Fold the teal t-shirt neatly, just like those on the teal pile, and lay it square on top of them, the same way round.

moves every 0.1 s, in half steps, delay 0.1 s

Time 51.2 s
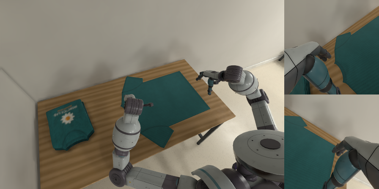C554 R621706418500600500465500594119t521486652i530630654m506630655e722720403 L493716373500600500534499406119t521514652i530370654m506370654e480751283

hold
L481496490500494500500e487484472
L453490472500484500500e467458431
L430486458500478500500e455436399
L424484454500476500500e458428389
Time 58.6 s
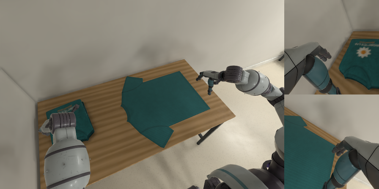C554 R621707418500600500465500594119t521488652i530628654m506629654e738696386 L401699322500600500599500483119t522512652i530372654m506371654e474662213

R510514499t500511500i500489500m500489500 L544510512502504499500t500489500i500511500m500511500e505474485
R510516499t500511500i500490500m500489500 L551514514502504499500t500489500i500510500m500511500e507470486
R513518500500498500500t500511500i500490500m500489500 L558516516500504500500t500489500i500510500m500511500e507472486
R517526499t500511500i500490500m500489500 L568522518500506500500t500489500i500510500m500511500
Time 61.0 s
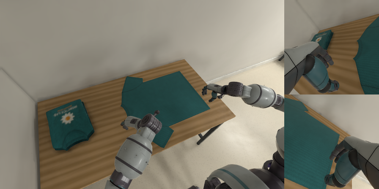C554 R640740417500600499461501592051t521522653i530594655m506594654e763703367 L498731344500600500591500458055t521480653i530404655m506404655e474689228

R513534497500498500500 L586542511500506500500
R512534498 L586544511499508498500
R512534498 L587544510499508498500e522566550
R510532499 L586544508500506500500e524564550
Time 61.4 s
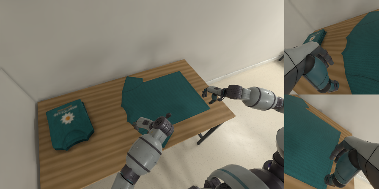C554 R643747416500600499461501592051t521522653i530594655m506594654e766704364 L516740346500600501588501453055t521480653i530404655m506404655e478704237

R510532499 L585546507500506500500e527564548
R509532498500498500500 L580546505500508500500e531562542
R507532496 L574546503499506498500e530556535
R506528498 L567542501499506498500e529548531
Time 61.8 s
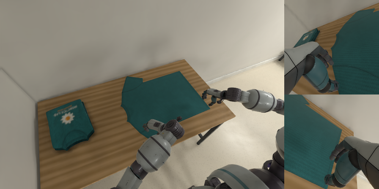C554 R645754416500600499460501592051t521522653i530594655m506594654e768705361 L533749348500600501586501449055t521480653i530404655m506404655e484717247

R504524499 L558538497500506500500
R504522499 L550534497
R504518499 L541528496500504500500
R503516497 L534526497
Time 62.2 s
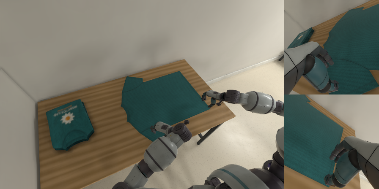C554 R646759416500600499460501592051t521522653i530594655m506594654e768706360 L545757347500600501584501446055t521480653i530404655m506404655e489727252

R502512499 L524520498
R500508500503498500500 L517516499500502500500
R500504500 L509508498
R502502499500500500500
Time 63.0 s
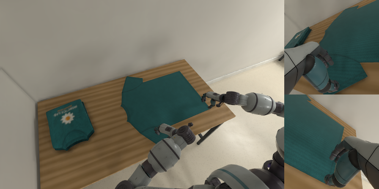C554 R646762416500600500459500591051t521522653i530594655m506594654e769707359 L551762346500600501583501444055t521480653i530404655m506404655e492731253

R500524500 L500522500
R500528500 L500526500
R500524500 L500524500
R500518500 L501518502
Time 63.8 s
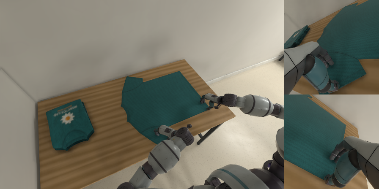C554 R646769416500600500459500591051t521522653i530594655m506594654e769710358 L551768347500600500583501444055t521480653i530404655m506404655e493733251

R500506500 L500506500
R500508500 L500506500
Rm500501500 L500506500
R500506500 L498506501
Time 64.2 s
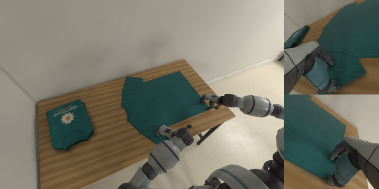C554 R646769416500600500460499591051t521522653i530594655m506594654e769710357 L551769346500600501583501444055t521480653i530404655m506404655e493733251

L498506501
hold
Ri501501500m500501501 L500506500500500500500
R500508500
hold
Lt501500500
Ri500501500 Lm500499500
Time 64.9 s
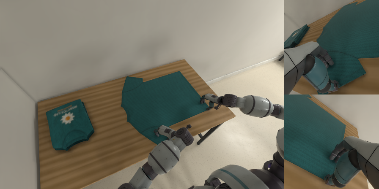C554 R646769416500600501460499591052t521522653i530594654m506594655e769710357 L551769346500600500583500444055t521480653i530404655m506404654e493733250

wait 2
Rt500503500i500497500m500497500 L498506501t500496500i500504500m500504500
R498506504t500505500i500496500m500495500 L495506504t500495500i500506500m500505500
R497506505i500496500 L494504505
R497508505t500504500i500496500m500495500 L494506505t500495500i500506500m500505500
R497508505t500504500i500496500m500495500 L494506505t500495500i500506500m500505500
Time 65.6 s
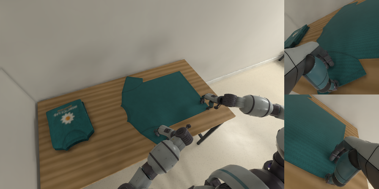C554 R646769416500600500460499591044t521526653i530591654m506590654e768710358 L551769347500600500583500444048t521477653i530409655m506409654e493733250

R498508507i500496500m500495500 L493506504i500506500m500505500
R498506507t500504500i500496500m500495500 L493506504t501495500i500507500m500505500
R498506507t500504500i500496500m500495500 L493506504t501495500i500507500m500505500
R498506507t500504500i500496500m500495500 L493506504t501494499i500507499m500505500
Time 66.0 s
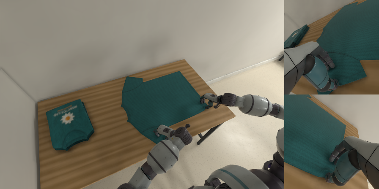C554 R645769418500600500459500591036t521529653i530586654m506584654e767711358 L550769348500600500583500444039t521475654i530416655m506415654e493732250

R497508505t500505500i500497500m500495500 L493506504t500494499i500507499m500505500
R497506505t500505500i500497500m500495500 L493506504t500494500i500507500m500505500
R498506507t500505500i500497501m500495500 L492506506i500505500m500505500
R498506507t500505500i500497501m500495500 L492506506t500496500i500505500m500504500
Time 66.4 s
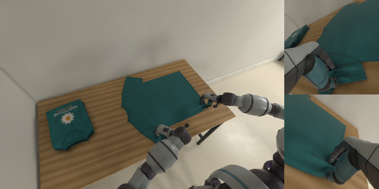C554 R645769419500600500459500591027t521533653i530581654m506579654e767711359 L549769348500600500583500444027t521470653i530424655m506421654e493732250

R498508507t500505500i500497501m500495500 L494506505t500494500i500507500m500505500
R498508507t500505500i500495500m500495500 L493506504t501493500i500506500m500504500
R497508505t500505500i500495500m500495500 L493506504i500506500m500504500
R497508505t500505500i500495500m500495500 L491506505t501493500i500507499m500505500
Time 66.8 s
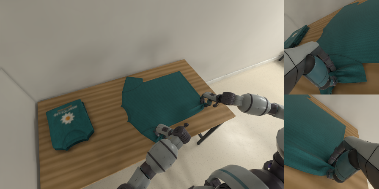C554 R644769420500600500459500591016t521538654i530575655m506573655e766711359 L547769349500600500583500444017t521465654i530430655m506427654e492731250

R498508504t500506500i500495500m500495500 L492506506t500493499i500507499
R498508504t500506500i500495500m500495500 Lt500493499i500507499m500504500
Rt500506500i500495500m500495500 L497506503t500493499m500504500
Rt500507500i500495500m500495500 Lm500504500
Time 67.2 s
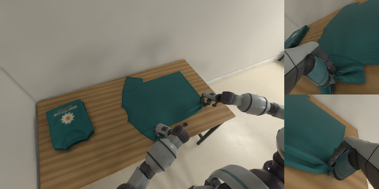C554 R644769421500600500460500591005t521543654i530570655m506568655e765712360 L546769350500600500583500444005t521460653i530437655m506431654e492731250

R502508499t500508499i500495500m500494500 Lt501494500m500505500
Rt500503499i500494500m500494500 Lt501500500m500505500
Ri500493499m500499499 Lm500505500
R502508499t501519494i500490496m500494496 Lt501491498i500506498m500502499
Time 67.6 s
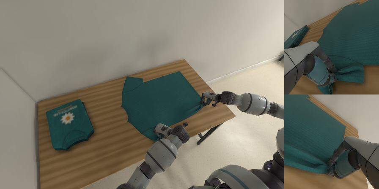C554 R644769421500600500459500591002t521543655i530566656m506564656e765712360 L546769350500600501583500444002t521459654i530437655m506436655e492731250

R502508499t503533489i499484493m501491495 Lt502477493i499514494m500505496
Rt505542482i499479488m501487493 Lt504466487i498521490m500508494
Rt504540483i499478489 Lt504464485i498523489m501510494
Ri499477489
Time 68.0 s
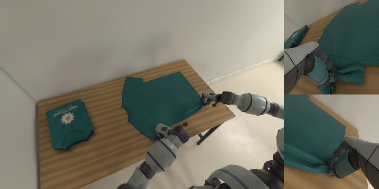C554 R644769421500600500459500591000t521546654i529565655m506565655e765712360 L546769350500600501583500444000t521457653i531438655m505438653e492731250

hold
hold
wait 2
R498504501 L497498503
R498502501499500498500 L497488505497502500500
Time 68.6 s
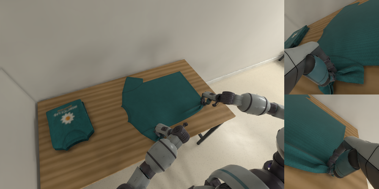C554 R644769421500600500460500591000t521547654i531565655m505564655e765712360 L546769350500600501583500444000t521456653i531438655m507438653e492731250

R498498504496500498500 L495478510496504498500
R498496504 L493470514497506497500
R498492507496500498500 L490466519497510497500
R497492508495500497500 L490462525496512495500
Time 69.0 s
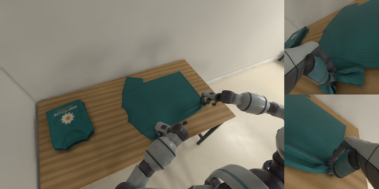C554 R644768422501600498459502591000t521547654i531565655m505564655e764712361 L545765352501600499582498442000t521456653i531438655m507438653e491730252

R496490511493500495500 L488462529495514494500
R495492510492500497500 L486462533496516493500
R495490512492500497500 L482462537495516491500e483470520
R493490514492500497500 L481460540494518492500
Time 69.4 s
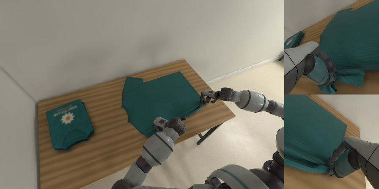C554 R643767423503600494460507591000t521547654i531565655m505564655e762711363 L543758357504600496575494435000t521456653i531438655m507438653e489726255

R493490514490500495500 L481460542494520492500t504465485
R493490514489500496500 L481462542494520492500
R495492515489500496500 L480464544492520491500
R493492514490500495500 L480466544491520492500
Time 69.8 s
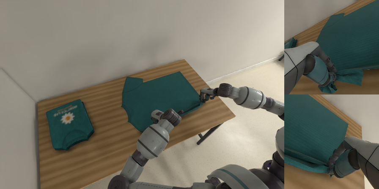C554 R642764426506599487460514590000t521547654i531565655m505564655e758711367 L540750366509599490565486426000t521456653i531438655m507438653e486720261

R495492515489500493500 L482468544492520494500
R493494514490500495500 L482470544492520494500
R495494515490500495500 L481476545492520494500
R493494514490500495500 L481480545492520494500
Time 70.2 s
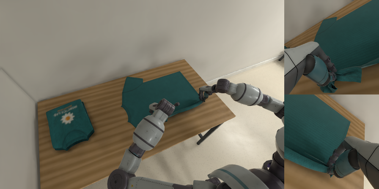C554 R641763428509598480460522589000t521547654i531565655m505564654e753711370 L536743374511598482553478418000t521456653i531438655m507438653e486717268

R493496514490500495500 L484486543490518495500
R492498512492500497500 L484492537490516495500
R497500508493500498500 L490496525495512497500
hold
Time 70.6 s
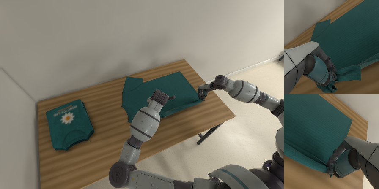C554 R640762431512596474461529587000t521547654i531565655m505564654e748711374 L533740383512596473541470414000t521456653i531438655m507439653e487715277

hold
hold
hold
hold
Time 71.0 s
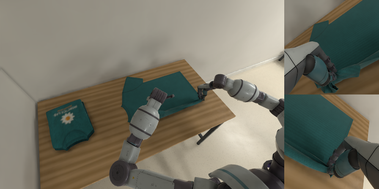C554 R639762431512595472461531587000t521547654i531565655m505564654e748711374 L532739384512595472539470413000t521455653i531438655m507439653e487715278

R501502502
R501502502
hold
hold
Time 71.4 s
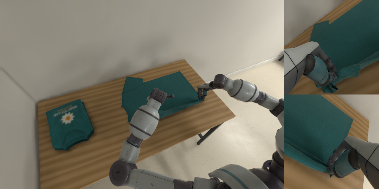C554 R639762431512595472461531587000t521547654i531565655m505564654e748711374 L532740384512595473539470413000t521455653i531438655m507439653e487715278

hold
hold
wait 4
R497496505497500497500 L495502515496506498500e500492513
R494494508495500497500 L488506532492514497500
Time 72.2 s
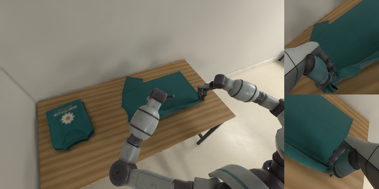C554 R639762431512595472461531587000t521547654i531565655m505564654e748711374 L532740384512595472539470413000t521455653i531438655m507439653e487715277

R492496512492500497500 L482514544489520496500
R495506515489500496500 L484526546489520496500
R493506516490500495500 L484530546490520498500
R493506514490500495500 L484532543490520498500
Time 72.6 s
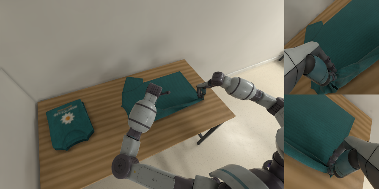C554 R638762434515593466462537585000t521547654i531565655m505564654e744711377 L529743392510592463526462411000t521455653i531438655m507439653e489714285

R493506514490500495500 L483534541490520498500
R493508514490500495500e475494516 L483536541493518498500
R493508514490500495500 L484538540492518499500
R495506515492500497500 L487538540492518499500
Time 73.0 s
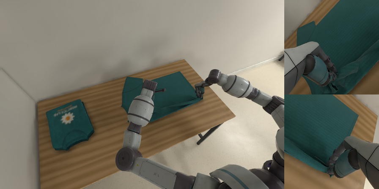C554 R637763436518590460464544582000t521547654i531565655m505563654e738711380 L525750400507589456513455411000t521455653i531438655m507439653e493714293

R495508512492500497500 L487536540492518499500
R496508511492500497500 L487536537492518499500
R495508512492500497500 L487534534493518501500
R495506512493500495500 L486534533493516501500
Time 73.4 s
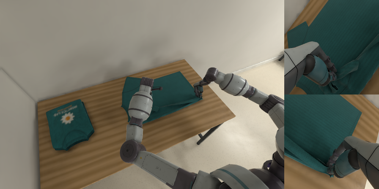C554 R636765438520586454465550579000t521547654i531565655m505563654e733710382 L522758408501586449501449414000t521455653i531438655m507439653e498714303

R495506510493500495500 L489530530493514501500
R495504510495500497500 L489528528494512502500
R497506508496500498500 L491524523496512501500
R498506507496500498500 L494520521496510501500
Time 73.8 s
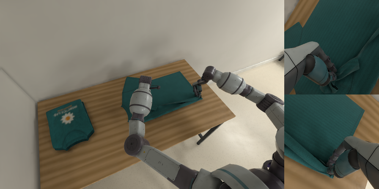C554 R635766440523584450466555576000t521547654i531565655m505563654e728710384 L520764414495583445493444417000t521455653i531438655m507439653e503713311

R498504504496500498500 L496514517498508501500
R498502504 L496512511498506501500
L497508505
hold
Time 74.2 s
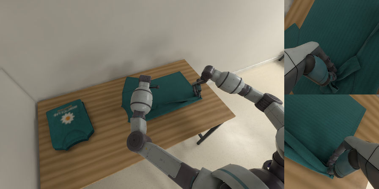C554 R635766441523582448467557575000t521547654i531565655m505563654e726710385 L519767417492582443489442419000t521455653i531438655m507439653e507712315

hold
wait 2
Ri498478489m501489494 Lt504466486m500508496
Rt503526489i498487493m501496496 Lt503477491i498513494m499501498
Rt501503496i499506499m501510499 Lt501496498i499492501m499488501
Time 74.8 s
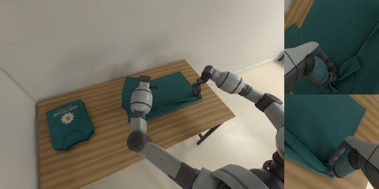C554 R635766441523582448467557575000t521547654i530565655m505563654e726710385 L519767417492582443489443419000t521455653i531438655m507439653e507712315

Rt501487499i501518501m501514500 Lt500511500i499482500m500486500
Rt500483500i501517500m500517501 Lt500514501i500480501m500480502
Rt500482501i500514500m500515501 Lt500516501i500480499
Rt500492501i500504500m500508501 Lt500507500i500492499m500492501
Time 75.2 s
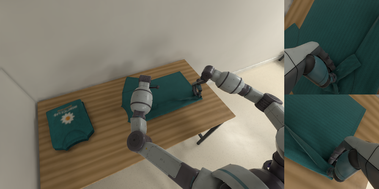C554 R635766441523582448467557575019t522539653i530580655m506577654e726710385 L519767417492582443489443419017t521461653i530423655m506425653e507712315

Rt500499500i500502500 Lt500502500m500496501
Lt500499500
L500502503
R500500503 L500500503m500497500
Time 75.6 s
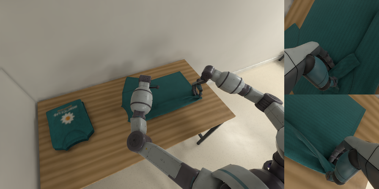C554 R635766441523582448467557575031t521532653i530584654m506583654e726710385 L519767417492582443489443419030t521468653i530416654m506418654e507712315

R498498504 L501498504
R497498505 L501498507i500500501m500497501
R497498505i500499500 L501496507t500499500i500498501m500498501
R497496505 L501496507t500496499i500501500m500501500
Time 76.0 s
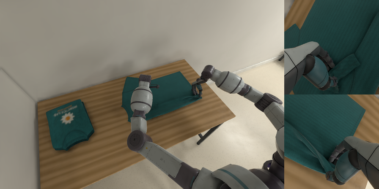C554 R634766442523582448467557575031t521532653i530584654m506584655e726710385 L519766418492582443489443419031t521467653i530416655m506416654e507712316

R498494507 L501496507t501492499i500504499m500504499
R498494507 L501496507t500501500i500501500m500501500
R498496507m500499500 L500494506
R497496505 L501494504
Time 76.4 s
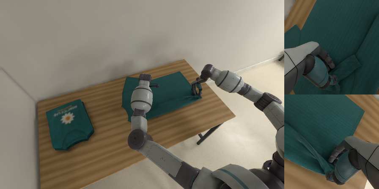C554 R634765443523582448467557575031t521532653i530583654m506584655e724710386 L519765419492582443489443419025t522464653i530418654m506418654e508711318

L501496504
R498498501
L501500502
hold
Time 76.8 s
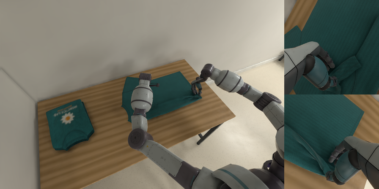C554 R633764444523582448467557575030t521532653i530583654m506583655e724709386 L519765420492582443489443419030t521467653i530417655m506417655e508711318

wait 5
R500498500
hold
hold
hold
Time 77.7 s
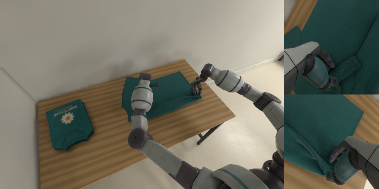C554 R633764444523582448467557575030t521532653i530583654m506583655e724709386 L519765420492582443489443419030t521467653i530417655m506417655e508711318

R502494490510500505500 L501486492504498499500
R506486482521500509500 L503476482510496499500e471498467
R506482476527500513500 L504472473513496500500
R506482476527500513500 L504478468512496498500
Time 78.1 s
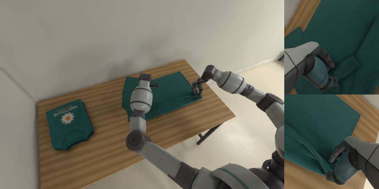C554 R634763442520588456465548580030t521532653i530583654m506583655e728710384 L519762418493584447490446416030t521467653i530417655m506417655e506711315

R506494476524500513500 L504492465513494497500
R504498480524500513500 L506500461513494497500
R504500480523500512500 L508504454514494498500
R506498479525500510500 L510502450514496498500
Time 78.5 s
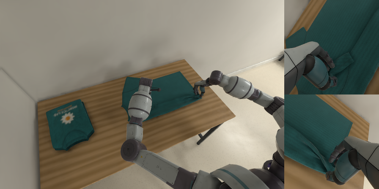C554 R635761438512596474461529587030t521532653i530583654m506583655e740711378 L521760411496589455493455411030t521467653i530417655m506417655e499714304

R506500479525500510500 L511504446513496500500
R506504482523500512500e546502471 L510502450514494498500
R505506488523500512500 L509506458513494497500
R504508489523500512500 L505506469512496498500
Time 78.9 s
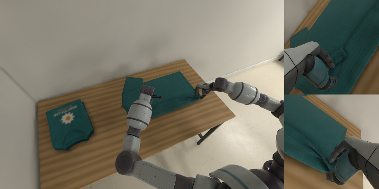C554 R635761435504599491460510591030t521532653i530583654m506583655e750712372 L523761401498594465496465406030t521467653i530417655m506417655e493717289

R502514493522500510500 L503512482510496499500
R502518496519500510500 L501518486509496498500
R500520500518500508500 L501522492507498499500
R500518500516498507500 L499520496507498499500
